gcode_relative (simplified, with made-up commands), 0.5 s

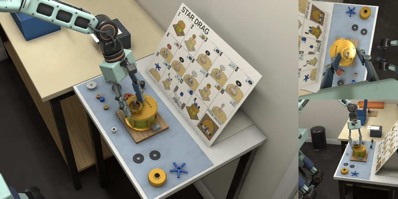R 550 1 895, 11 -33 -94, -94 -33 0, 62. Base. Camera 116 -679 1857, 38 52 -76, 81 -58 1

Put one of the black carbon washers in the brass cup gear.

G91 G1 X-6.0 Y-13.9 Z48.0 A0.8 B0.2 C7.8 S61.7
